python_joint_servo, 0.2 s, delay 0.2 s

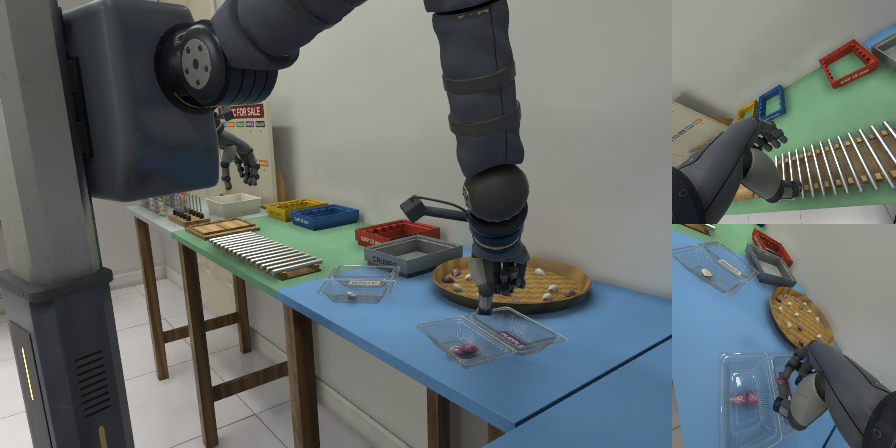R joints 1 115 -69 114 57 19 21, 276 -496 53, 0 0 -100, 93 38 0, 2, tips 17 34 106, 19 57 108, 7 45 63, -10 42 57, -22 41 51. L joints 80 69 -88 142 46 -78 78, 420 220 185, 0 0 -100, -100 0 0, 60, tips 15 -10 124, 21 -84 125, 4 -84 125, -12 -85 122, -27 -87 109. Torso joints 697. Camera -387 -807 352, 73 65 -22, 66 -75 -5
right.servo_j([0.022, 2.002, -1.204, 1.989, 1.002, 0.329, 0.373])
right.gripper.move(0.002)
right.move_thumb(0.017, 0.034, 0.106)
right.move_index(0.019, 0.057, 0.108)
right.move_middle(0.007, 0.045, 0.063)
right.move_ring(-0.010, 0.042, 0.057)
right.move_little(-0.022, 0.041, 0.051)
left.servo_j([1.393, 1.200, -1.540, 2.473, 0.797, -1.367, 1.354])
left.gripper.move(0.060)
left.move_thumb(0.015, -0.010, 0.124)
left.move_index(0.021, -0.084, 0.125)
left.move_middle(0.004, -0.084, 0.125)
left.move_ring(-0.012, -0.085, 0.122)
left.move_little(-0.027, -0.087, 0.109)
torso.move(0.697)

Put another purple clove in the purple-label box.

right.servo_j([-0.031, 1.932, -1.276, 1.910, 0.915, 0.448, 0.293])
right.gripper.move(0.000)
right.move_thumb(0.018, 0.037, 0.105)
right.move_index(0.019, 0.054, 0.106)
right.move_little(-0.021, 0.041, 0.051)
left.servo_j([1.391, 1.201, -1.542, 2.470, 0.795, -1.364, 1.353])
left.move_thumb(0.015, -0.009, 0.124)
left.move_index(0.021, -0.085, 0.125)
